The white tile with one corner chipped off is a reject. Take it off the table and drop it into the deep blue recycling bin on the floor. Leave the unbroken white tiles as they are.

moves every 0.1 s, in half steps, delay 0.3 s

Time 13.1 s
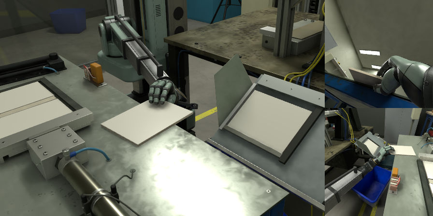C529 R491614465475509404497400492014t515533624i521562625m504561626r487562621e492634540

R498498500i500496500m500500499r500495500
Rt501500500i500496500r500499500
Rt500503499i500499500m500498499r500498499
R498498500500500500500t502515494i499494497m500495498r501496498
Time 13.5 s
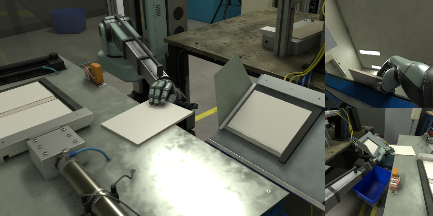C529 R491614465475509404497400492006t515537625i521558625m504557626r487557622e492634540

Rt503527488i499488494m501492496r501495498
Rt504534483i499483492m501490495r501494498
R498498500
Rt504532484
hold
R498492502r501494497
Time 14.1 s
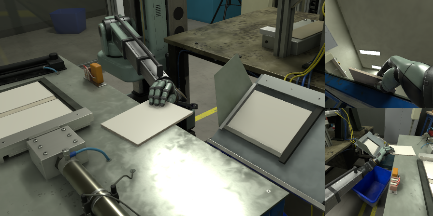C529 R491614465475509404498400492001t515539624i521555625m504556625r487556622e492634540

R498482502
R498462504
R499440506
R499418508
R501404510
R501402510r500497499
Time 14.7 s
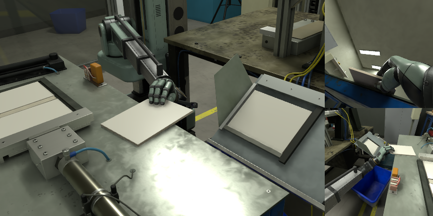C529 R491612465475509404498400491001t515539624i521555625m504556625r487555621e492632540

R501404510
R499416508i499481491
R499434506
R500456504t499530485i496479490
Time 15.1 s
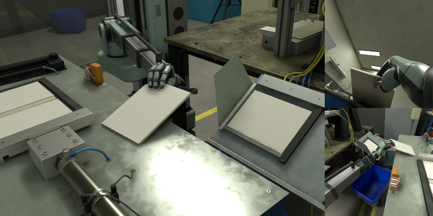C529 R492599466475509404498400491001t516540624i521557625m504555624r488553621e492620542

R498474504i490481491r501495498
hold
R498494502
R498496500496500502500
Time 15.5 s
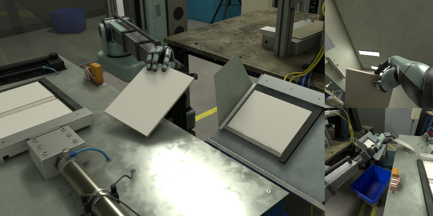C529 R492588467475510404497400491001t520540624i529556625m504555625r487555622e492610543

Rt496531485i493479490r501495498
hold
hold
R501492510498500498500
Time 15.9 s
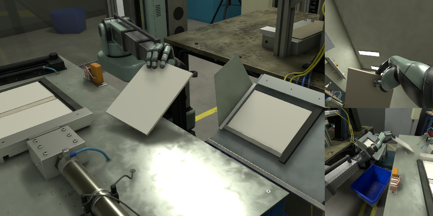C529 R492586467475509404497400491001t520540624i526557626m504555625r487554621e492609543

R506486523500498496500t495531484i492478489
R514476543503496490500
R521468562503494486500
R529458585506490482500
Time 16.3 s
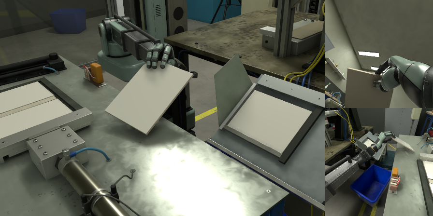C529 R492586467475509404498400492001t519540624i527557625m504555625r487554622e492610543

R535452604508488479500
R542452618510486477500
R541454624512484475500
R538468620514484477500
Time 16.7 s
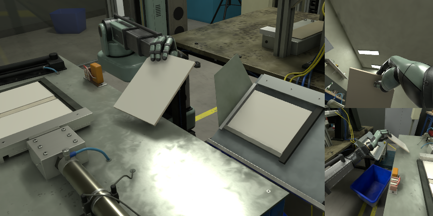C529 R496582476478513403491401489001t517540624i523558626m504555625r488554621e495605552

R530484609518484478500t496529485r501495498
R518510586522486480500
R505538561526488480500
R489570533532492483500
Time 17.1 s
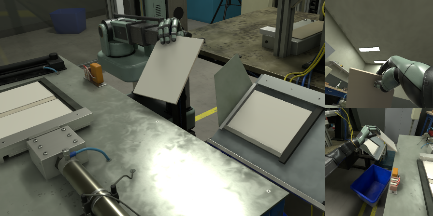C529 R503576496489522403479404481001t517540624i523558626m504555625r488554621e498595572

R479596514536494483500
R472614502540496483500
R470622499542496484500
R470626501544496484500
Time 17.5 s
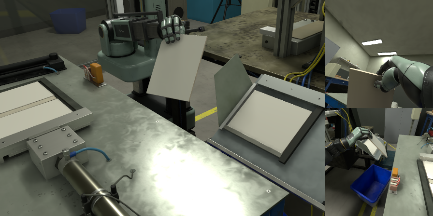C529 R506582507499537407470411465001t517540624i523558626m504555625r488554621e497593585

R473626506544494484500
R477624510544494482500
R483624513542492482500
R495622512539492485500
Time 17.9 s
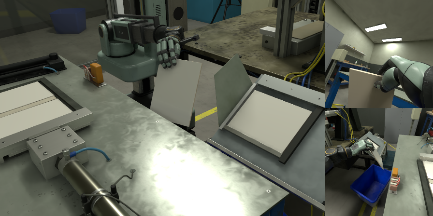C529 R502603508506557418463425445001t517540624i523557626m504555625r488554621e492599586

R507620509535492489500
R520620500531494495500
R533620491526494498500
R541622486522494502500
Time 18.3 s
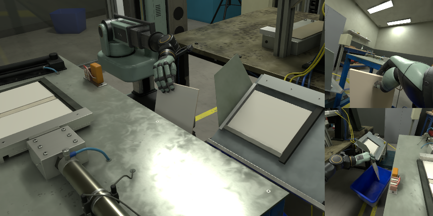C529 R500625510516574434459444428001t516540624i523557625m504555625r488553621e487606586

R546622484520494506500
R545624486519494508500
R545624490519494508500
R545624494519494508500
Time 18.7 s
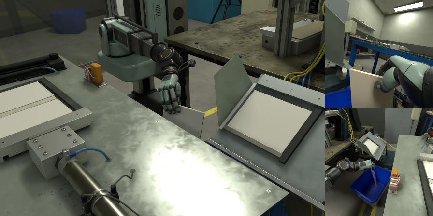C529 R504646509519583447461457419001t516540624i523556625m504555625r488553621e490616582

R541622496518494506500
R534610497516496505500
R528594500514496505500
R520568502
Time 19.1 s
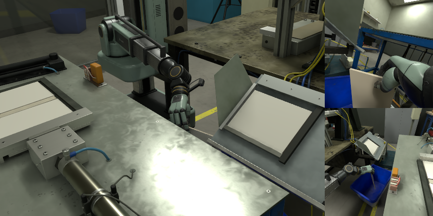C529 R512667508517589457465465413001t516540624i523556625m504555624r488553621e497630576

R514546503508498503500
R508522503
hold
hold
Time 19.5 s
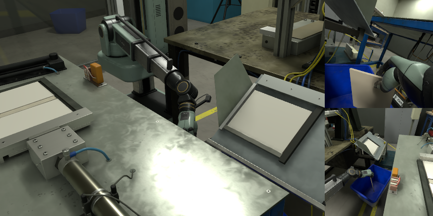C529 R517685507515592465468471410001t516539624i523556625m504555624r488554621e502641572

R498496500
hold
hold
hold
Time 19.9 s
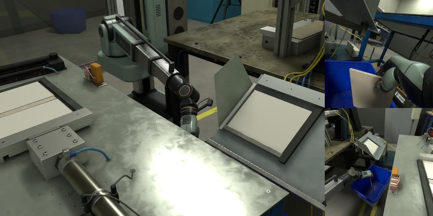C529 R519688508515593467469472409001t516539624i523556625m504555624r488554621e503644572

hold
R500494500t497530485i497478489m501492497
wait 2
Rt499516494i500489495m500496498r500497499
Rt501500500i501500500m499500499r500499500
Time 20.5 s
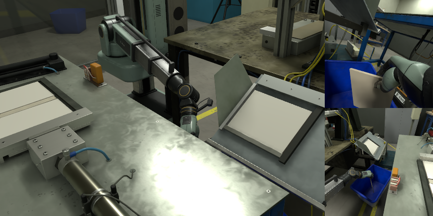C529 R519688508515593467469472409001t515539624i521556625m505555625r488553621e503644571

R500494500t501500500i501501500r500501500
R498492500t501500499i501501500m500501499
Rt501501499i501501500m500501500r500502500
R498492502t500497500i500503500m500504501r500505500
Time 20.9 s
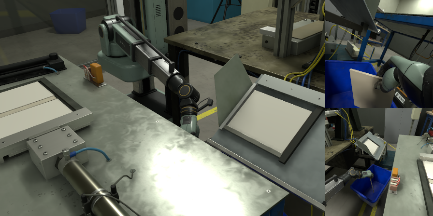C529 R519688508515593467469472409004t515537625i521557625m504555625r488554622e503643571

R496482504t500493500i500507500m500507501r500509500
R491464507t500490500i499510500m500510500r500511500
R481432512t500488500i499512500m500511500r500512500
R474404518t500488500i499512500m500512500r500510500
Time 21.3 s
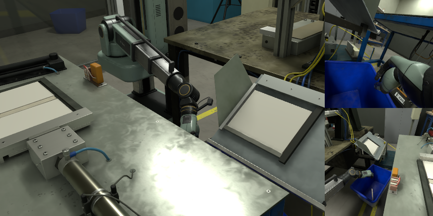C529 R519687508515593467469472409007t515536624i522559625m504558625r488557622e503643571

R468384523t500488500i500511500m500512500r500511500
R468380523t500488500i500511500m500511500r500511500
R472398520t500488500i500511500m500511500r500512500
R479424514t500489500i500511500m500511500r500512500
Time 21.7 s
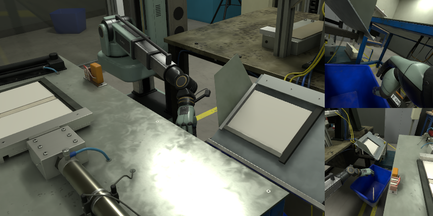C529 R516676510515593467469472409034t515523624i521573625m504572625r488571622e501635573

R487458507t500489500i500511500m500511500r500511500
R494480503t500489500i500511500m500511500r500511500
Rt500488500i500509500m500511500r500511500
Rt500488500i500510500m500511500r500510500
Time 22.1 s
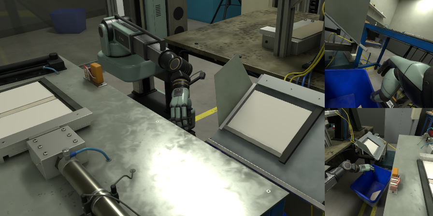C529 R512660513515593467469472409062t515509624i521587625m504586625r488586622e497621577

Rt500489499i500508500m500511500r500509500
Rt500492499m500508500r500507500
R498498500i500504499m500505500r500506500
Ri500502499
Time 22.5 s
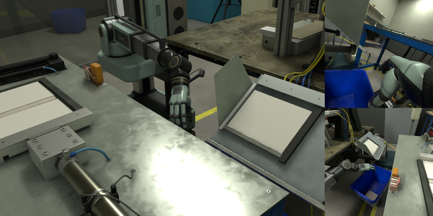C529 R511659513515593467469472409092t515494624i521601625m504600625r488599622e496619578

hold
hold
hold
hold
